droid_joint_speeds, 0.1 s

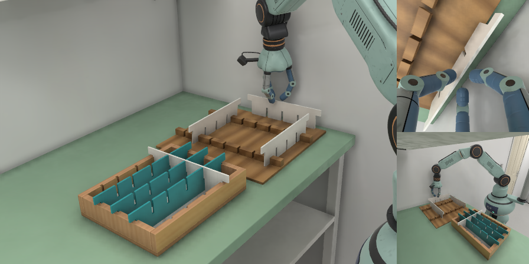R joints 33 41 74 0 55 55, 499 -352 80, 1 -10 -100, 4 -99 10, 21, tips 0 -19 146, 16 9 146, -17 9 146. Torso joints 269. Base. Camera -201 767 599, 60 -67 -43, -76 -65 -5

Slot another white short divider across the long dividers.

[0.00, 0.03, 0.02, 0.00, -0.05, 0.00, 0.90, 0.000, 0.010, 0.000, -0.010, -0.006, 0.000, 0.000, 0.000, 0.000, 0.000, 0.000, 0.000, 0.00]
